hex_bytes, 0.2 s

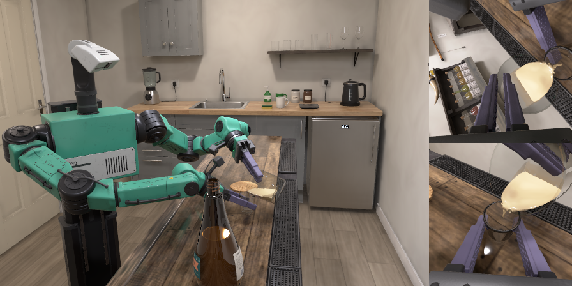R 93 469 1069, 82 50 27, 31 0 -95, 45. L 119 369 1031, 37 48 -79, -9 87 49, 8. Camera 1470, -1 25 97, 100 3 0

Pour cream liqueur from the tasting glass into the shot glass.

80080080080080080083F7FD7F97FA81F7F681EFEB
